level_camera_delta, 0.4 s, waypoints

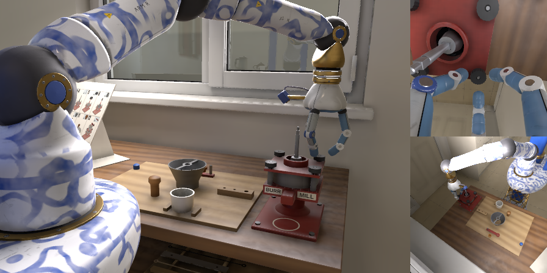R 266 203 753, -1 100 0, 73 0 68, 34, tips 0 -25 147, 22 13 147, -22 12 147. Camera 352, 0 23 97, 100 0 0

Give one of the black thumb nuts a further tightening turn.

R500516500500500500501t500499500i501500500m500500500
